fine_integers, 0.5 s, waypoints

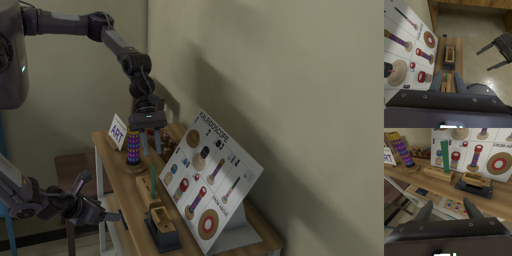R 349 -271 92, 65 50 -57, 60 -80 0, 76. L 498 -147 205, 9 -61 -79, -99 -14 0, 28. Base. Camera 321 -1209 818, 24 87 -44, 97 -24 6
34861,-27113,9232,-24181,-8114,-12563,7555,49835,-14727,20513,19858,-17206,6817,2809,0,0,0

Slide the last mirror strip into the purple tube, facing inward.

34879,-27117,9219,-24180,-8109,-12558,7555,49957,-15784,16622,19951,-17130,6827,2808,-3,-10,0
